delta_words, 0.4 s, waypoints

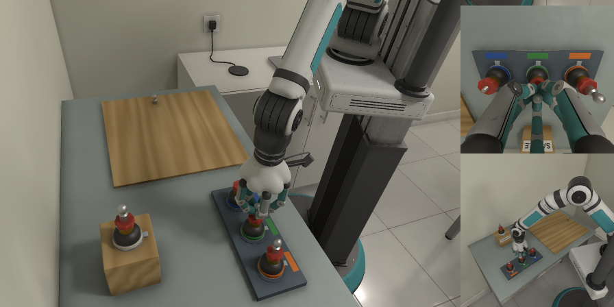R 109 566 499, 0 100 0, -55 0 -83, 11, tips 0 -12 146, 12 -4 146, 9 11 146, -9 11 146, -12 -4 147. Base. Camera 668, 5 64 77, 100 -8 0

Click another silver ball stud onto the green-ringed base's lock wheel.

R up 4 tipaway 0 open 36t500483500i516495500m510513500r490514500l484495499 B500500500
